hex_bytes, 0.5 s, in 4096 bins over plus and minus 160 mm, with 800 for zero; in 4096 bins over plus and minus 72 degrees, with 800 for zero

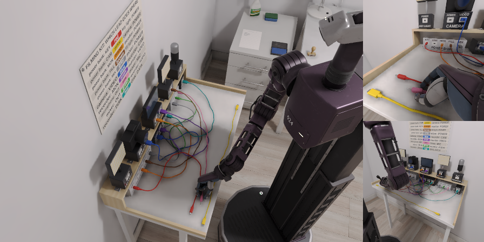R 84 1257 595, -20 76 -61, -95 1 32, 8, tips 13 25 104, 13 54 105, 6 37 62, -8 34 55, -18 33 50. Base. Camera 2048, 0 78 62, 100 0 0

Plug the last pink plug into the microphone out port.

800800800800800800FFF8028797DC8137877E58018007E28018007D880B8007E6800800800
